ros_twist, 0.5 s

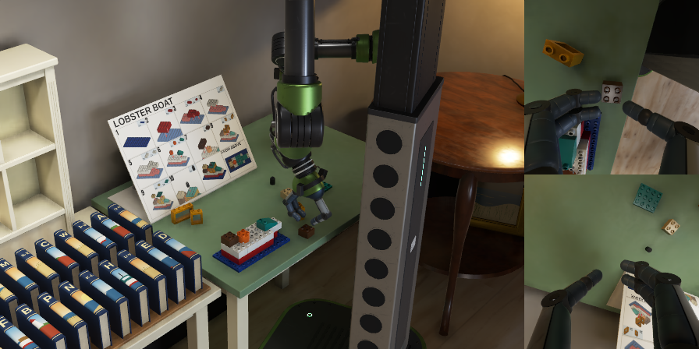R 279 -222 925, 0 0 -100, -17 98 0, 25, tips 0 -22 145, 12 21 147, -12 21 147. L 88 92 781, 0 0 -100, -97 25 0, 26, tips 0 22 129, 12 -21 130, -12 -21 130. Base. Camera -534 1718 1967, 36 -78 -51, -91 -42 1

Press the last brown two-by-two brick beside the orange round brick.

right_twist: {linear: {x: 0.000, y: 0.000, z: 0.000}, angular: {x: 0.00, y: 0.00, z: 0.00}}
right_gripper: {position: 0.026}
right_thumb: {thumb_x: 0.000, thumb_y: 0.000, thumb_z: 0.000}
right_index: {index_x: 0.000, index_y: 0.000, index_z: 0.000}
right_middle: {middle_x: 0.000, middle_y: 0.000, middle_z: 0.000}
left_twist: {linear: {x: 0.000, y: 0.000, z: -0.032}, angular: {x: 0.00, y: 0.00, z: 0.00}}
left_gripper: {position: 0.026}
left_thumb: {thumb_x: 0.000, thumb_y: 0.000, thumb_z: 0.000}
left_index: {index_x: 0.000, index_y: 0.000, index_z: 0.000}
left_middle: {middle_x: 0.000, middle_y: 0.000, middle_z: 0.000}
cmd_vel: {linear: {x: 0.000, y: 0.000}, angular: {z: 0.000}}
